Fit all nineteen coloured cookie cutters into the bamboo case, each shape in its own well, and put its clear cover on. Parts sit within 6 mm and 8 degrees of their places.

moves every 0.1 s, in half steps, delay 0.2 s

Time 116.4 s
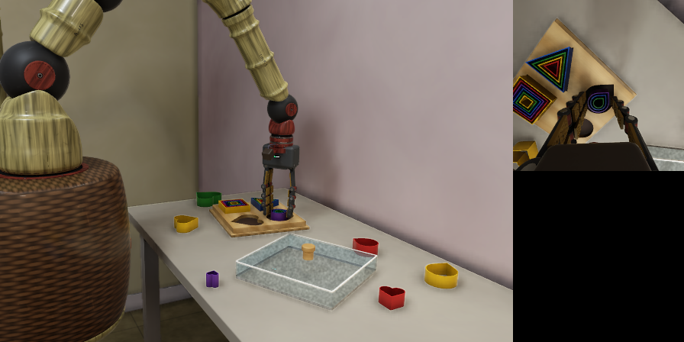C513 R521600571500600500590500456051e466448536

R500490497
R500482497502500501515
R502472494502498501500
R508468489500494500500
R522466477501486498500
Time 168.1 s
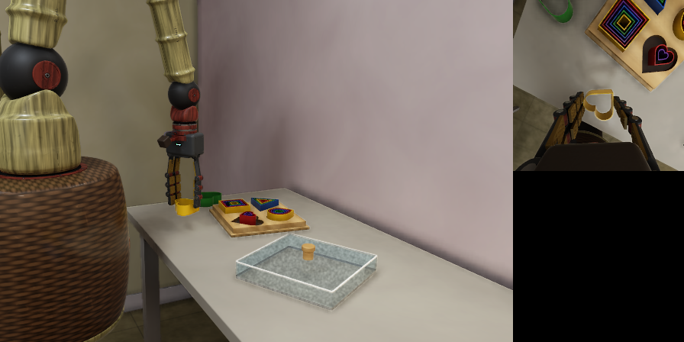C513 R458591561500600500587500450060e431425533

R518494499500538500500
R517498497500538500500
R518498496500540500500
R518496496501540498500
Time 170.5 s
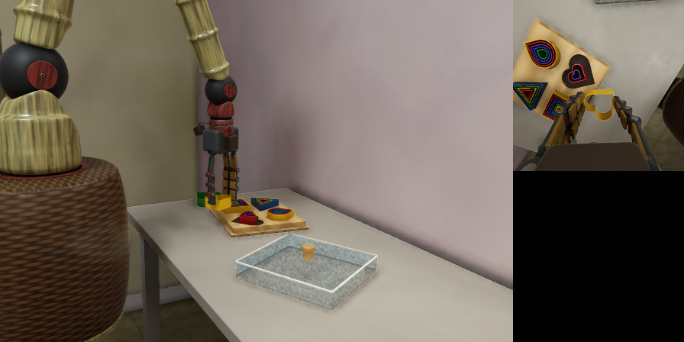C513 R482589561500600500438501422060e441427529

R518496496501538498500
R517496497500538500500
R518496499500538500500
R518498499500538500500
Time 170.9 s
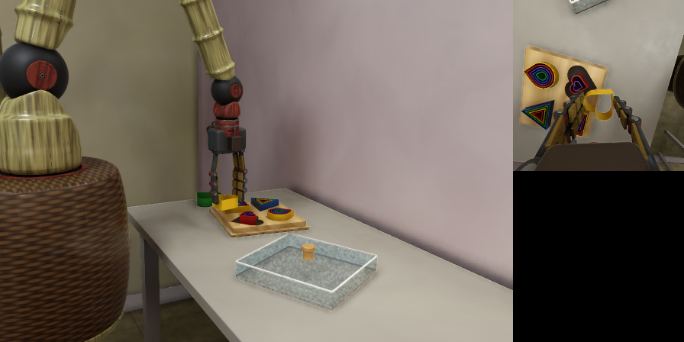C513 R486588561501600501418501443060e443428529

R517498497500538500500
R518496499500540500500
R520496497501540498500
R518498496501538498500
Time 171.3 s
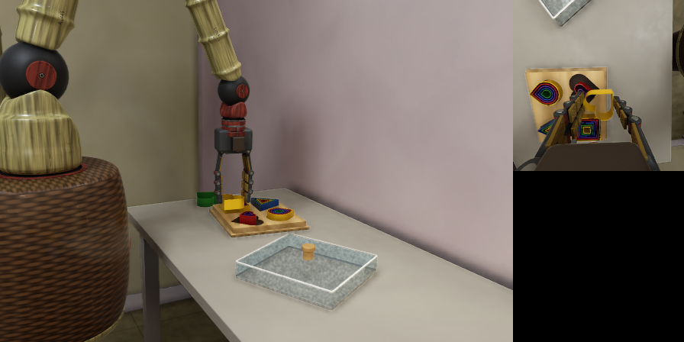C513 R490589561500600500405500469060e445429529

R515498496500538500500
R517496497500538500500
R518496499500538500500
R518496499500538500500
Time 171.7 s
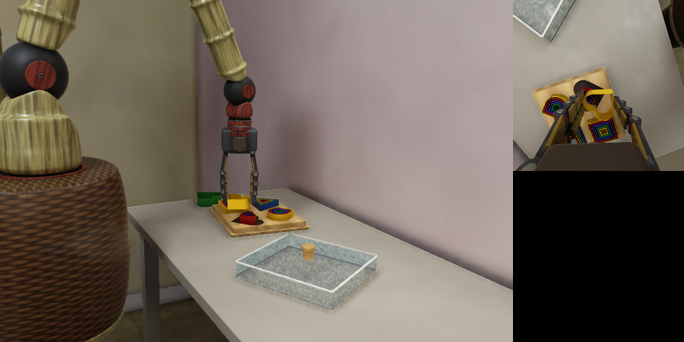C513 R494589561500600500400500498060e447430529

R517498497500538500500
R517502497500536500500
R515504496501534498500
R512506497501526498500
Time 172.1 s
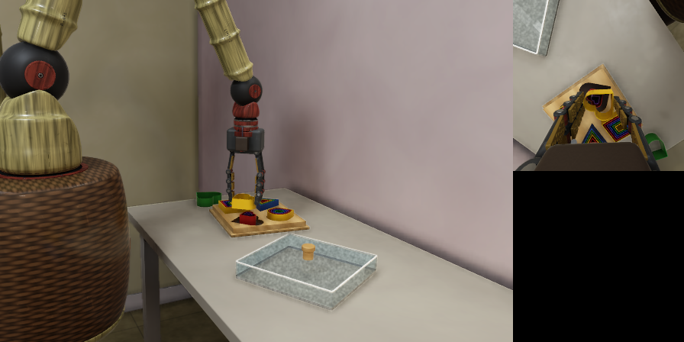C513 R498589561500600500403500525060e449431529

R507508498500518500500
R504508498
R501506498500504500500
hold
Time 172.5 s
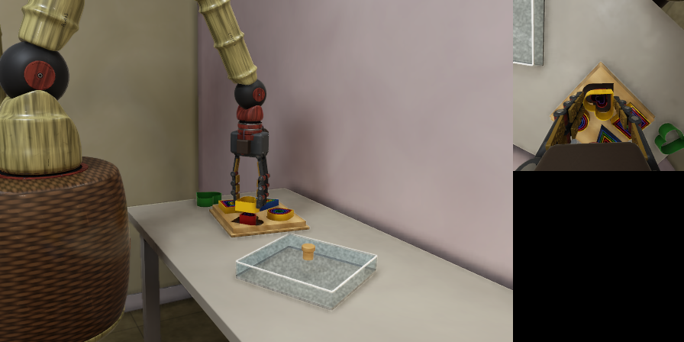C513 R500591561500600500409500542060e452433529

hold
hold
R498504496501500498500
R498512499
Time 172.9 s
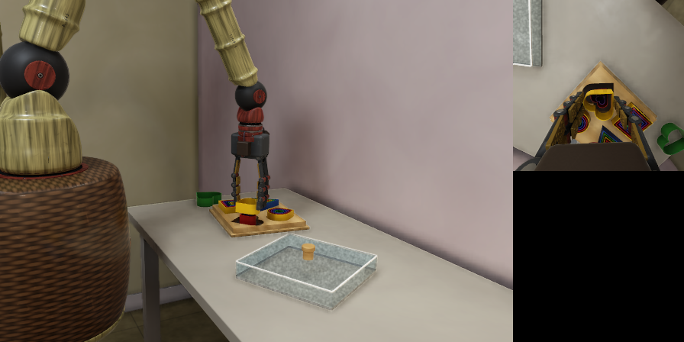C513 R501592561500600500410500543060e452434530

R498522499
R500526497
R498526496
R500522497
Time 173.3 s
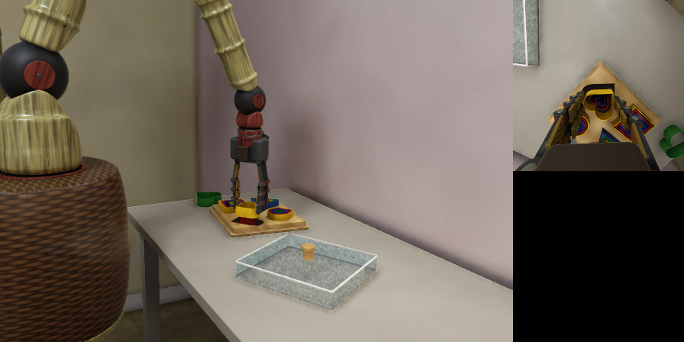C513 R501595561501600500410501543060e453436531

R500514497
R500508497503500500509
R500502497
hold
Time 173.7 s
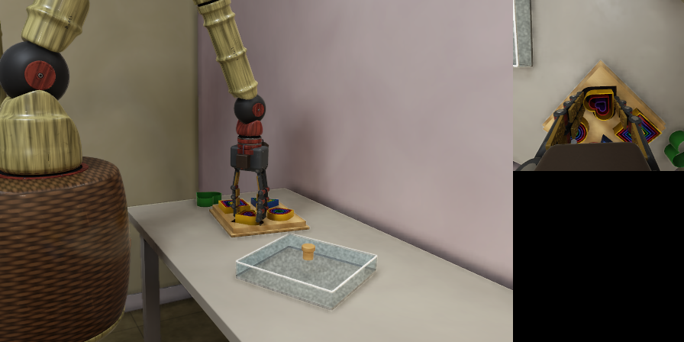C513 R500600561501600501410500543060e456440532

hold
hold
R498498499
R498496499
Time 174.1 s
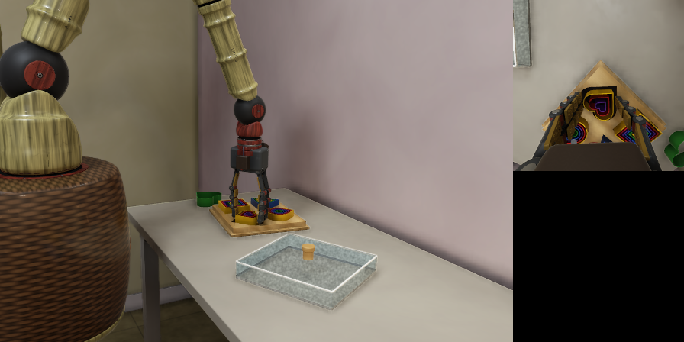C513 R500601561501600501410500543069e456440532

R500490497
R500482497500500500524
R497472500
R493466510500498500500
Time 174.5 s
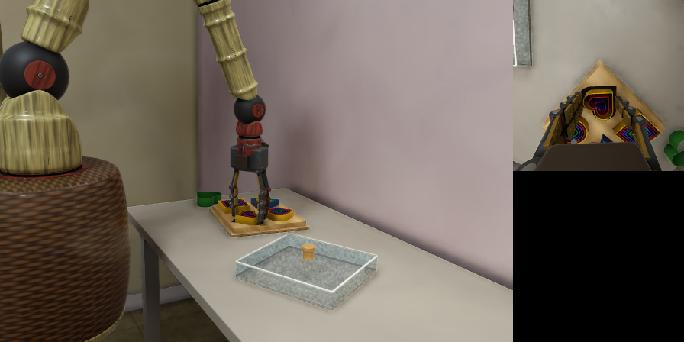C513 R500600561501600501410500543069e456440532

R483466530500492500500
R470470550500484500500
R459480572500480500500
R453490584500476500500
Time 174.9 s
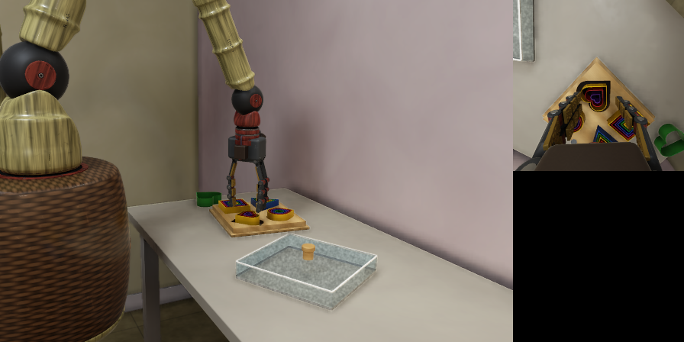C513 R498594566501600501408500539075e452436532

R449496589499474502500
R452496589500474500500
R450496588502476501500
R450496588502476501500
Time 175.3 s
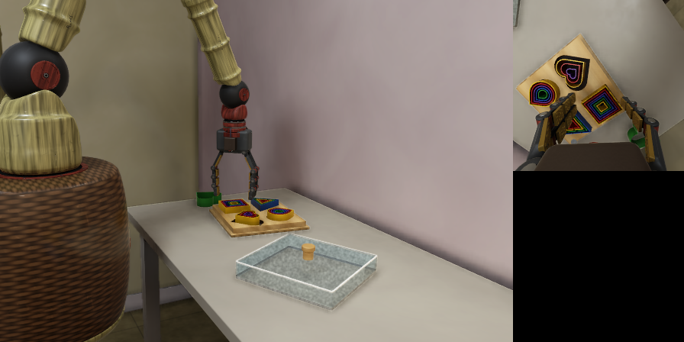C513 R488592584501600500403501522093e446436541

R450498588502476501500
R452500589502474501500
R454504586502476501500
R456510580502478501500
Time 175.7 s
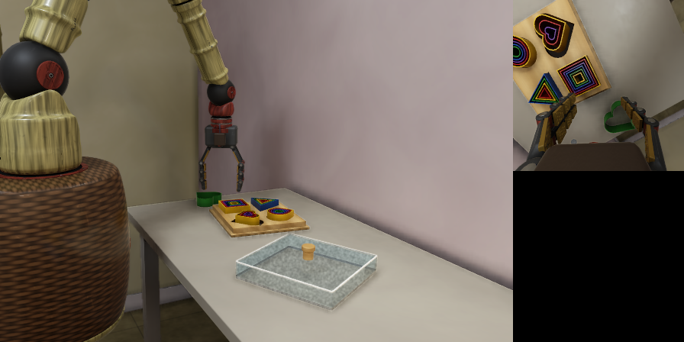C513 R478592604501600500400501505093e439439551

R462516564502482501500
R472516549502486501500
R484512528502490501500
R492506511
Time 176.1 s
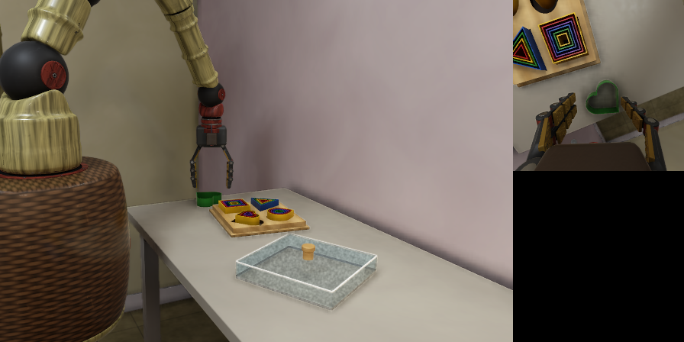C513 R470596620500600500401500489093e435444561

R496502502
hold
hold
hold
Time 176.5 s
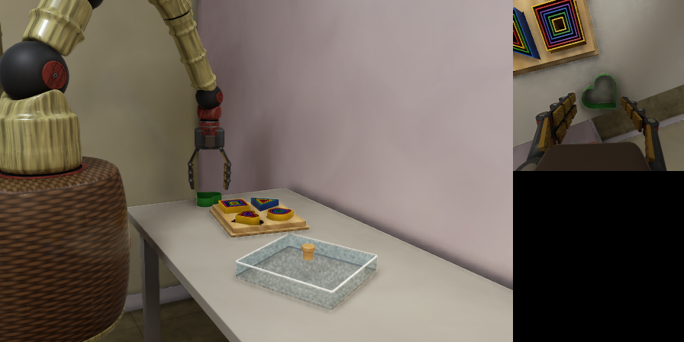C513 R468598623500600500401500486093e434447564

R500506497
R501514496
R501522496
R501522498
R500520497
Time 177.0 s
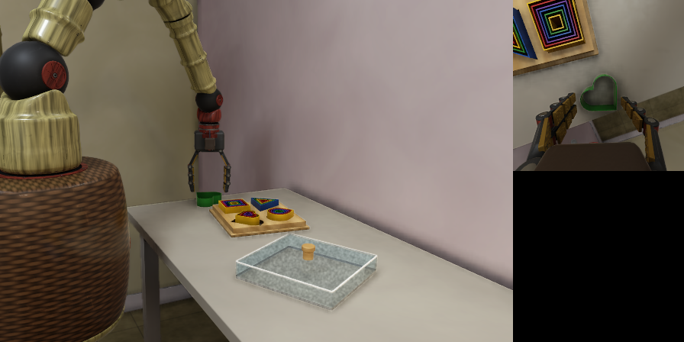C513 R468600623500600500401500486093e434448565

R500514497
hold
hold
R498496496501500498485
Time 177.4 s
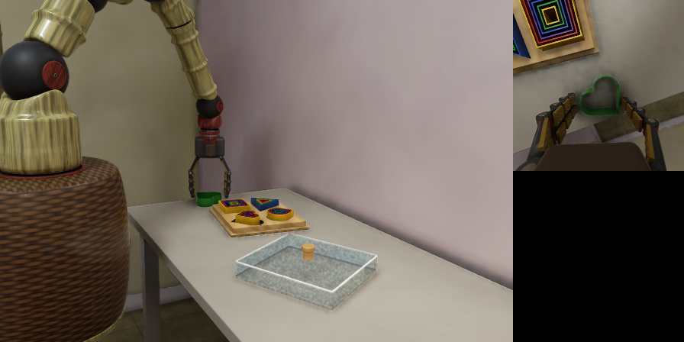C513 R468605623500600500401500486093e436452567

hold
hold
hold
hold
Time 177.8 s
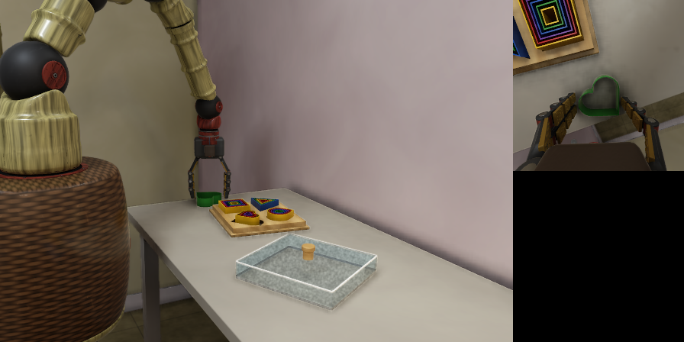C513 R468605623500600501401501486093e435452567

hold
hold
hold
R500494497
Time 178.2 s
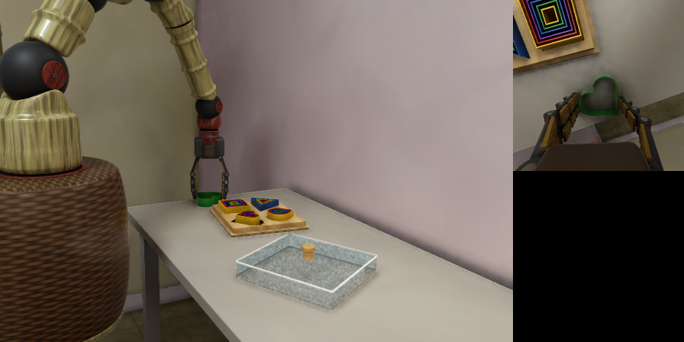C513 R468605623500600501401501486079e435452567

R498486499
R500476497
R500462497
R503452492500498500500
R510446480500490500500
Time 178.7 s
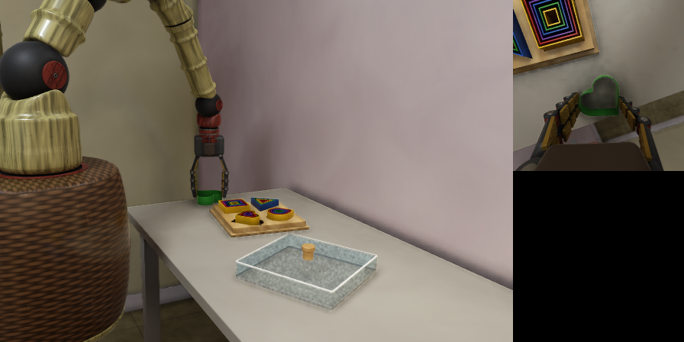C513 R468603623500600501401501486079e435450566

R519448461500482500500
R530458443500474500500
R536470427499466502500
R542484419499462502500
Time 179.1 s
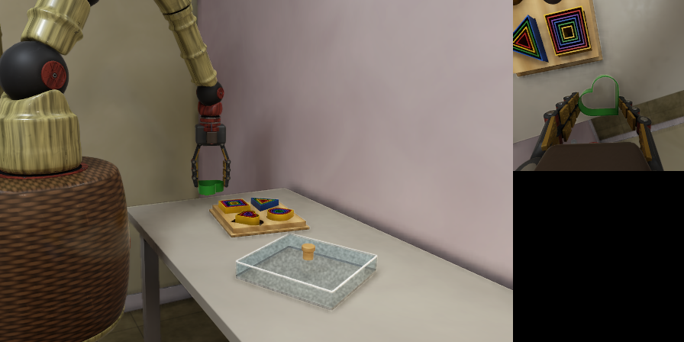C513 R470593619501600501402501479079e434443560

R543492418500460500500
R542498416500460500500
R543498418498460499500
R543496418498462499500
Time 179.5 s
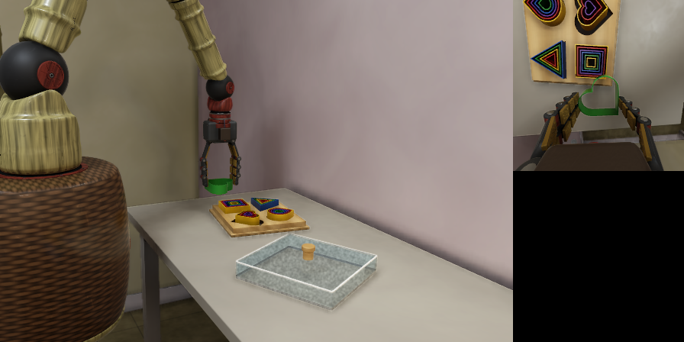C513 R479589603500600501411501454079e438437550

R542498416498462499500
R543500418498460499500
R543504418498460499500
R539506424500464500500
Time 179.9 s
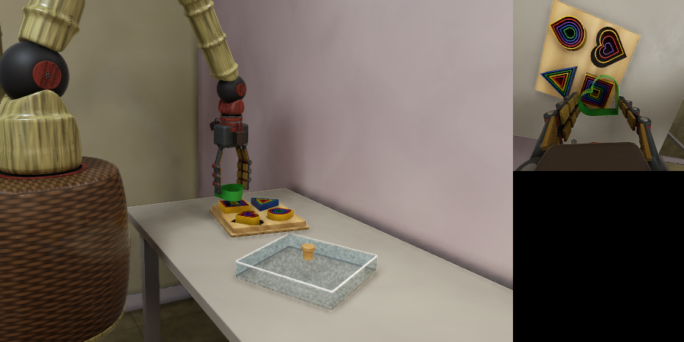C513 R488589586500600501428501431079e444435541

R534508431500468500500
R526508447498474499500
R519504464498482499500
R507502480498490499500
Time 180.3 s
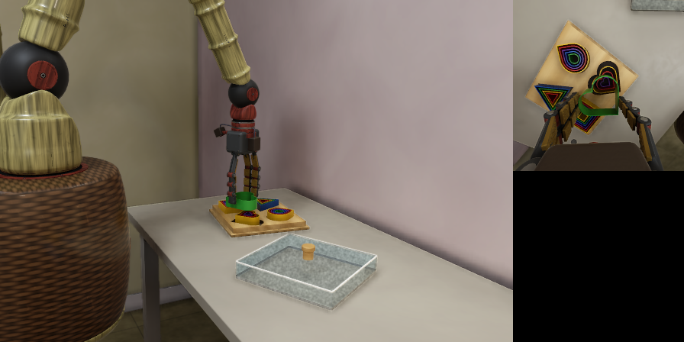C513 R496591570500600502449501414079e449435534

R503498490
R501498496
hold
hold
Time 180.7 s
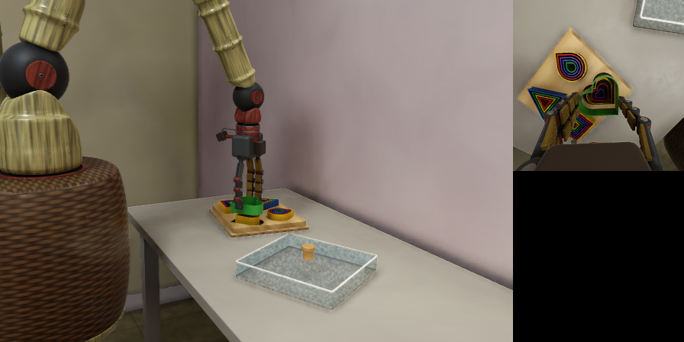C513 R499592565500600501457501410079e451435532

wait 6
R498504496
R498510496
R498518496
R500522497
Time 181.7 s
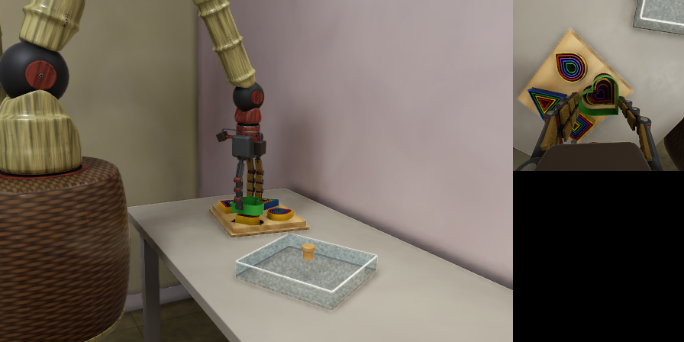C513 R499593565500600501457501410079e452436532

R500522497
R498518499
R497514498
R498510496
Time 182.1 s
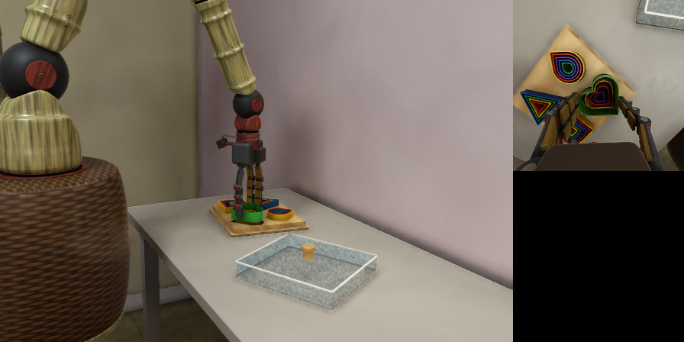C513 R499598565500600500457500410079e454439533

R500508497
R500504497501500498509
R500502497
hold
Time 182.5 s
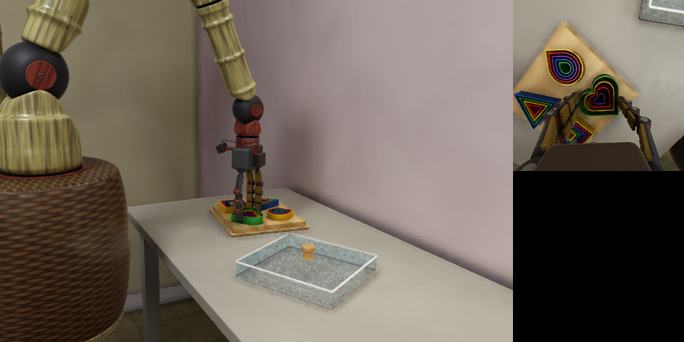C513 R499601565500600501457501410079e455441534

hold
hold
hold
R500494497
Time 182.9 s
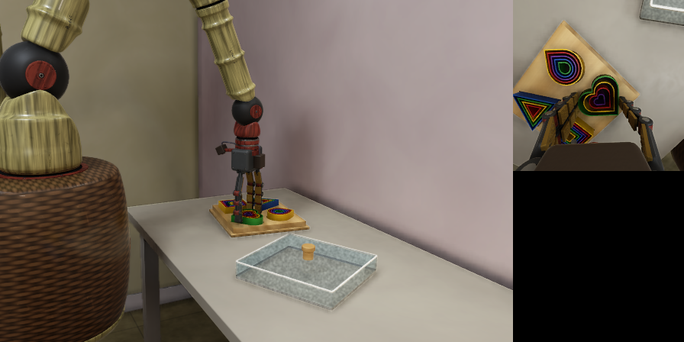C513 R499602565501600501457501410086e455441534

R500486497
R500476497500500500460
R500464493500498500460
R503452485500496500460
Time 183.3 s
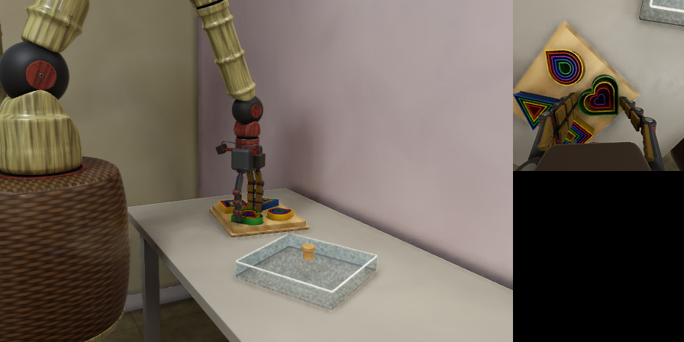C513 R499601565501600501457501410088e455441534

R515446463500492500500
R525448439499488502460
R535458419499482502460
R542470406500480500467
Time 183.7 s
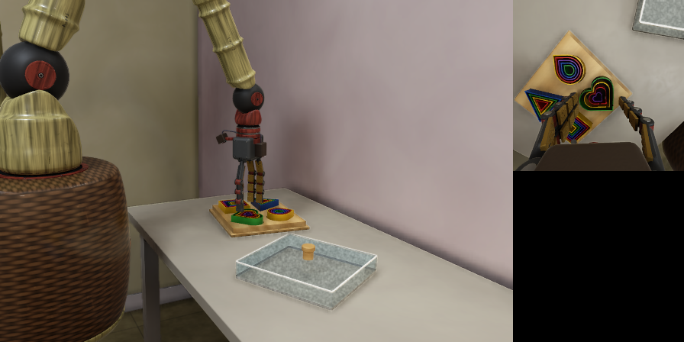C513 R500592562501600501460501409081e452434529

R542484402500478500500
R544494400500478500500
R544498400497476500500
R544498400497476500500
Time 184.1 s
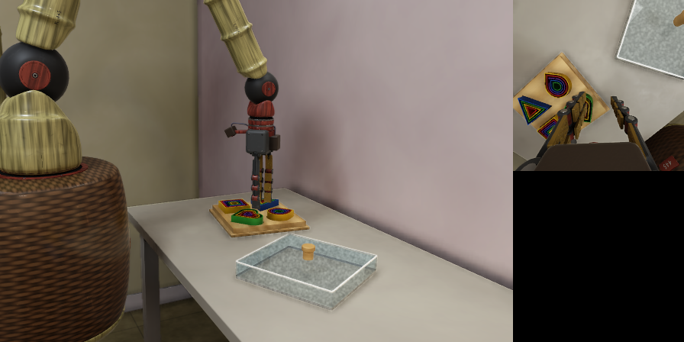C513 R509586543501600502473502404047e453430518

R542498402498478499500
R542498402498478499500
R542498402498478499500
R542498402498478499500
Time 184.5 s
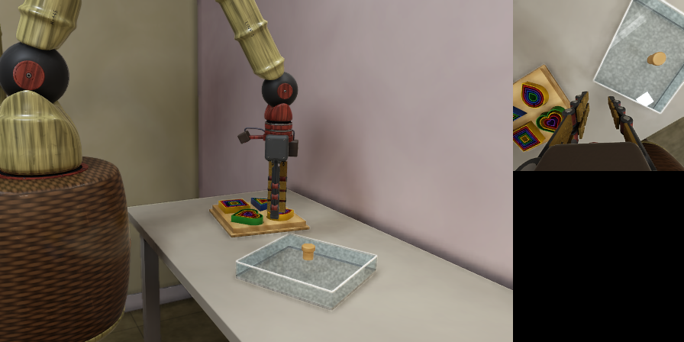C513 R518586522500600501489501401041e458431506

R543500405498478499500
R540500413498480499500
R532500429498484499500
R522500447498486499500
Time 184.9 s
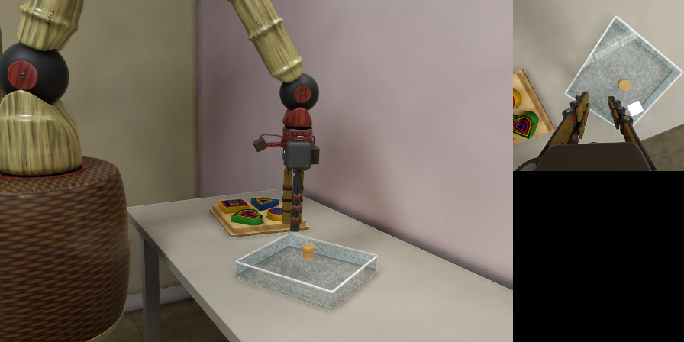C513 R527586501500600502506502400041e463433495

R512500467
R503500485498496499500
R501498496
hold
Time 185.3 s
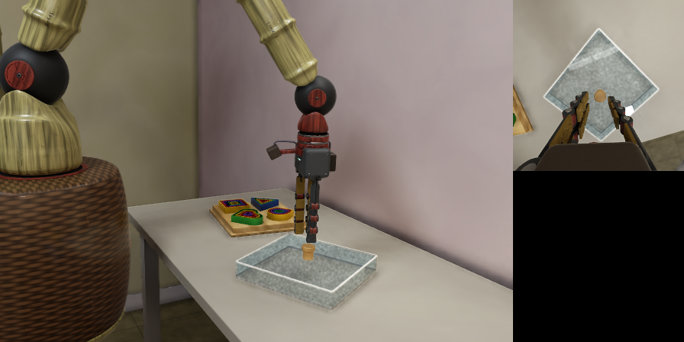C513 R533587489500600502516502401041e466436489

hold
hold
hold
hold
R495496504
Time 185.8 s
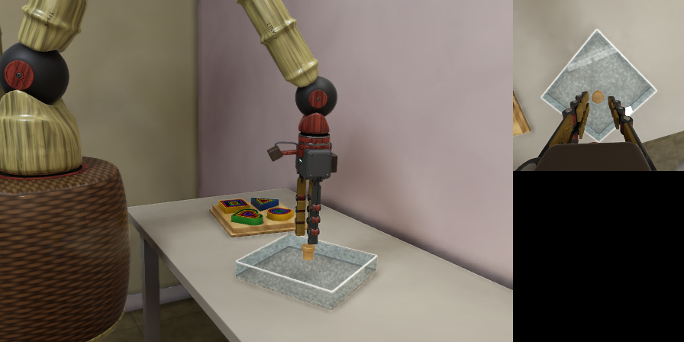C513 R533587488500600501516501401041e467436489

hold
hold
hold
R499506502
R498518503
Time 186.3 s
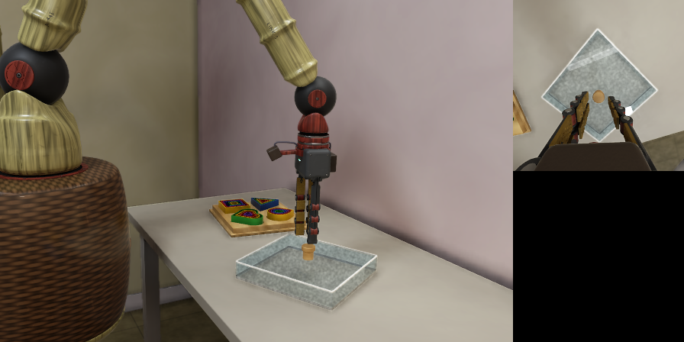C513 R533587489500600501516501401041e466436489

R498530503
R499534502
R497530500498500499500
R497518500
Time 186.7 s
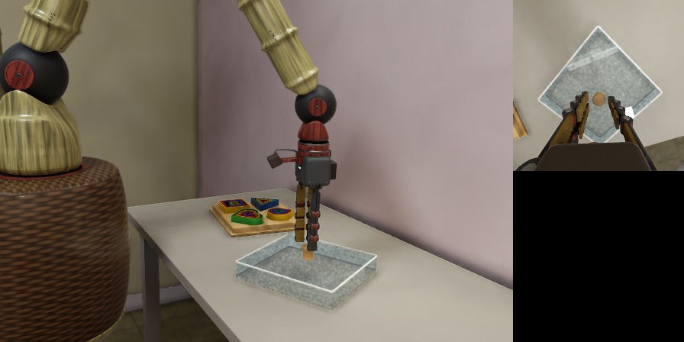C513 R533592489500600501516501401041e469438489

R496506502
hold
R497496500
R497498500500500500477
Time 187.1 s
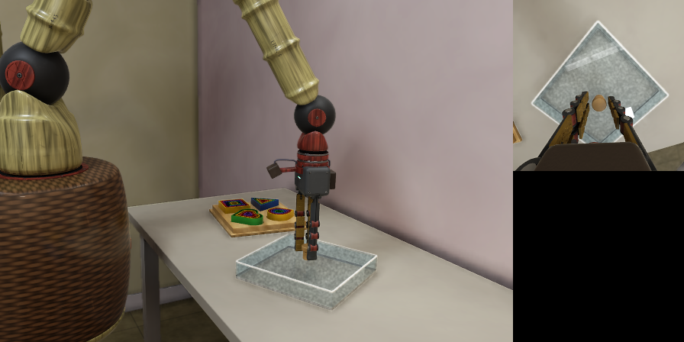C513 R533596489500600500516500401041e471441489

R497498500
hold
hold
hold
hold
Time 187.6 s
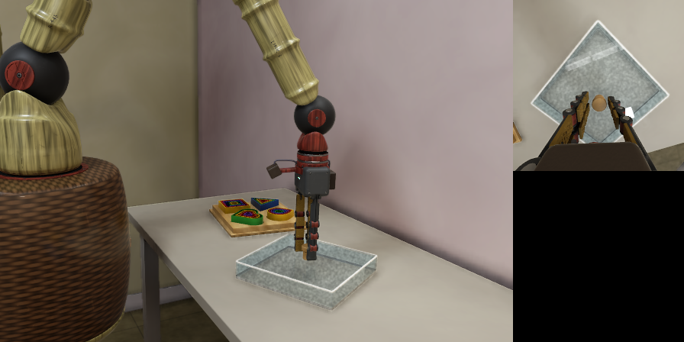C513 R533596489500600500516500401037e471442489

hold
hold
hold
hold
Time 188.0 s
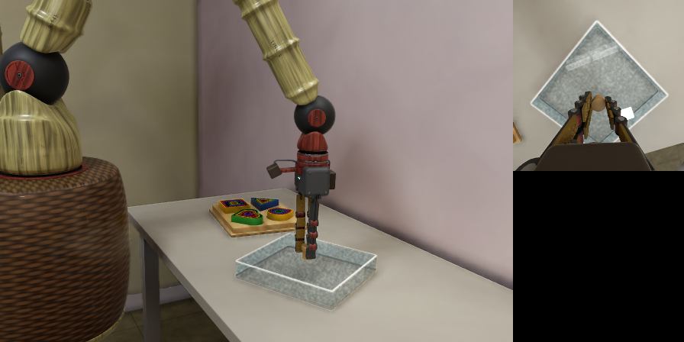C513 R533596489500600500516500401027e471441489

R497494500
R497486500
R497476500
R499460502
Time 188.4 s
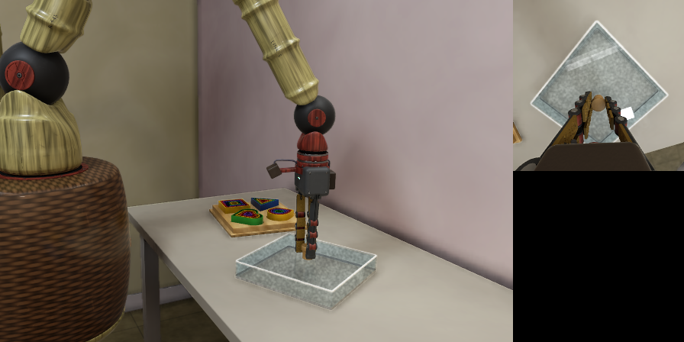C513 R533596489500600500516500401027e471441489

R495448506500502500500
R491442523500504500500
R484446543500508500500
R476458569500512500500
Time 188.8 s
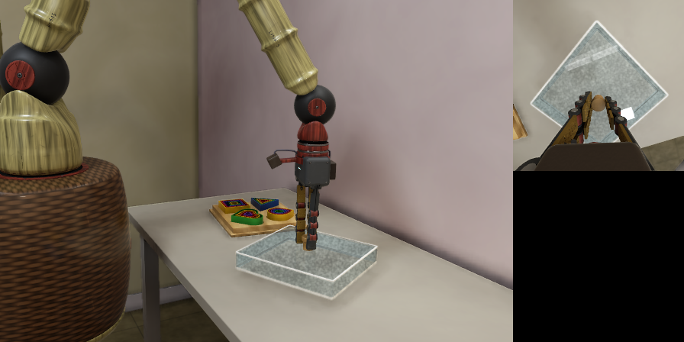C513 R533590490500600500516500401026e468437490

R470472587500516500500
R469484596500518500500
R468492601502520501500
R468496601502520501500
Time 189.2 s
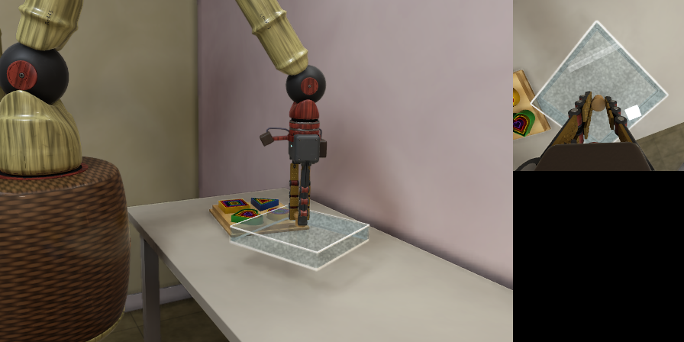C513 R529581503501600500507500400026e461431497

R468496598502520501500
R468496598503518500500
R466496599503518500500
R466496599502520501500
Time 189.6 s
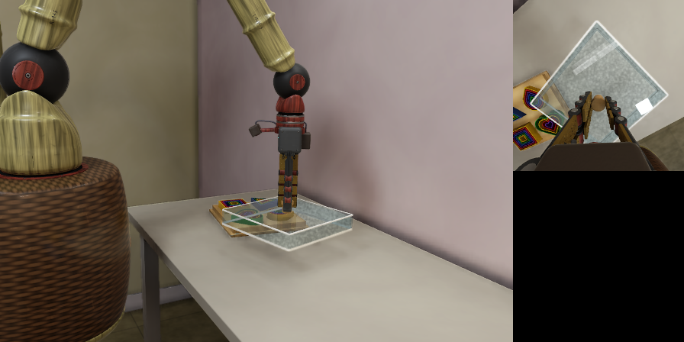C513 R523581524500600500492500400026e458430507

R468494601502520501500
R469496599503518500500
R469498599503518500500
R468502598502520501500
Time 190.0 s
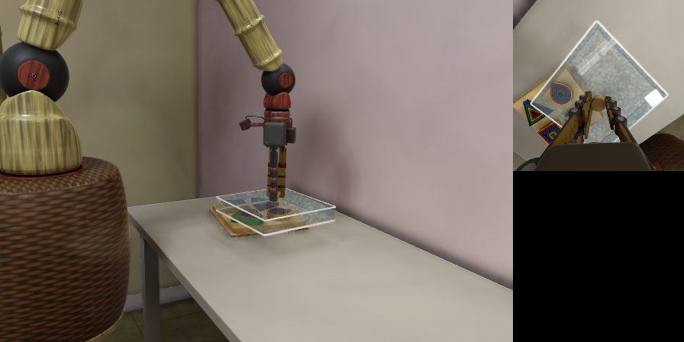C513 R516581546500600500478500402026e455430518

R470506595500520500500
R473508587501516498500
R477510572503514500500
R485506551503510500500
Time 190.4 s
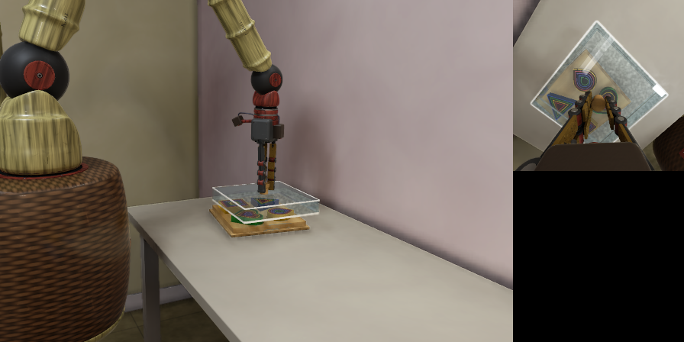C513 R510582567500600500464500407026e452433529

R489506529502506501500
R496500512
R499498502
hold
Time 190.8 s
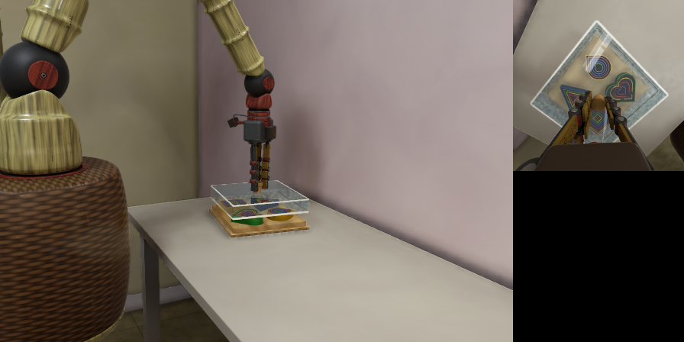C513 R506584579500600500457500410026e451436536

hold
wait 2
R501496496
R502496494
hold
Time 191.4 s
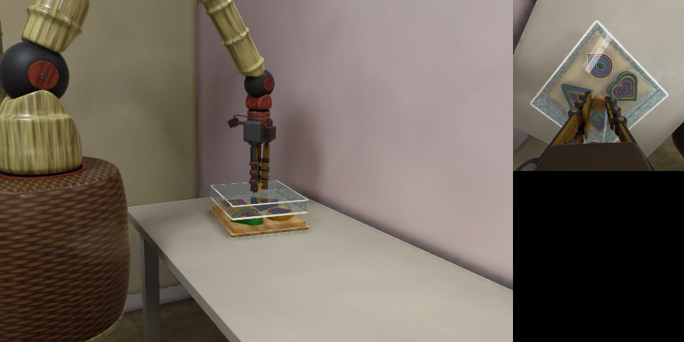C513 R506585580500600500457500410026e451436537

hold
hold
hold
Re508498509
hold
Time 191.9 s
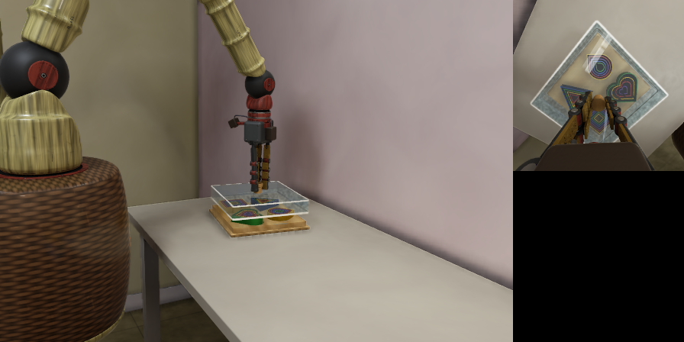C513 R506585580500600500457500410026e451436536

hold
hold
R498500496
R498506496500502500500
R498514496
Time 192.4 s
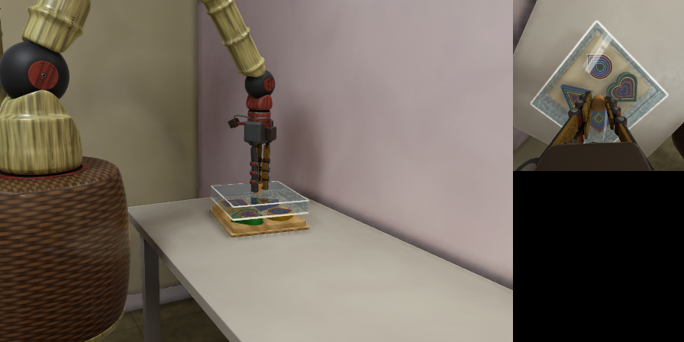C513 R506585580500600500457500410026e452436537

R498518499
R498520499
R500516497
R500512497
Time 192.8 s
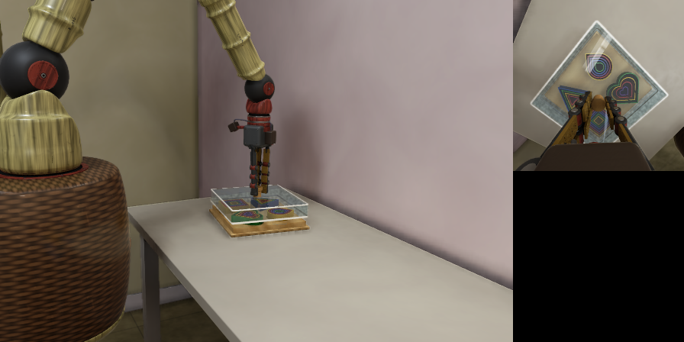C513 R506589580500600500456500410026e453438538

R498510496
R498510496
R500508497
R500504497
